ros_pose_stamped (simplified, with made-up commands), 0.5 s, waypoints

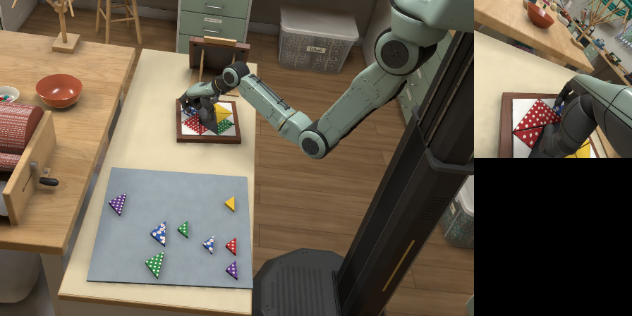R 570 -337 44, 0 0 -100, 86 -51 0, 28, tips 22 24 129, 22 89 131, 8 52 89, -13 48 80. Base. Camera 514 1056 1169, -6 -73 -68, -99 -4 13
pose: {position: {x: 0.5700, y: -0.3371, z: 0.0443}, orientation: {x: -0.869, y: -0.494, z: -0.001, w: 0.000}}
gripper: {position: 0.0281}
thumb: {thumb_x: 0.0219, thumb_y: 0.0235, thumb_z: 0.1287}
index: {index_x: 0.0220, index_y: 0.0888, index_z: 0.1305}
middle: {middle_x: 0.0080, middle_y: 0.0525, middle_z: 0.0892}
ring: {ring_x: -0.0132, ring_y: 0.0483, ring_z: 0.0798}
base: {forward: 0.0000, left: 0.0000, turn_left: 0.000}

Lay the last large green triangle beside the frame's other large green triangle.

pose: {position: {x: 0.5869, y: -0.1409, z: 0.0549}, orientation: {x: -0.837, y: -0.547, z: 0.000, w: -0.001}}
gripper: {position: 0.0282}
thumb: {thumb_x: 0.0224, thumb_y: 0.0231, thumb_z: 0.1291}
index: {index_x: 0.0219, index_y: 0.0887, index_z: 0.1305}
middle: {middle_x: 0.0080, middle_y: 0.0525, middle_z: 0.0893}
ring: {ring_x: -0.0132, ring_y: 0.0483, ring_z: 0.0799}
base: {forward: 0.0001, left: 0.0000, turn_left: 0.000}
